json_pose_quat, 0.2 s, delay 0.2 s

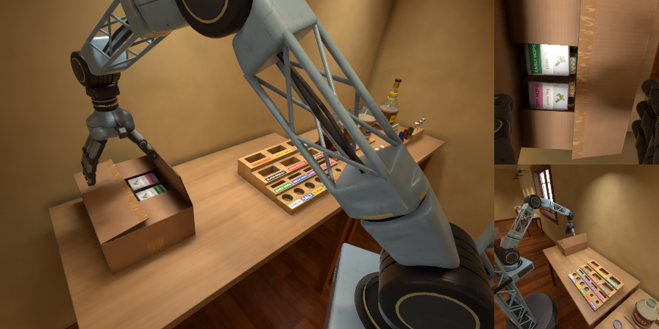R 822 -121 227, -1 -1 -100, 47 88 -1, 152, tips 0 -93 176, 30 90 178, 0 90 178, -30 90 178. Base. Camera 230 338 667, 32 -78 -54, -91 -40 5
{"arm": {"position": [0.822, -0.121, 0.227], "rotation": [0.003, -0.241, -0.970, 0.003], "gripper": 0.152, "thumb": [0.000, -0.093, 0.176], "index": [0.030, 0.090, 0.178], "middle": [0.000, 0.090, 0.178], "ring": [-0.030, 0.090, 0.178]}, "base": [0.000, 0.000, 0.000]}

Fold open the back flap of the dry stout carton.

{"arm": {"position": [0.783, -0.191, 0.220], "rotation": [0.004, -0.242, -0.970, 0.004], "thumb": [0.000, -0.094, 0.176]}, "base": [0.000, 0.000, 0.001]}
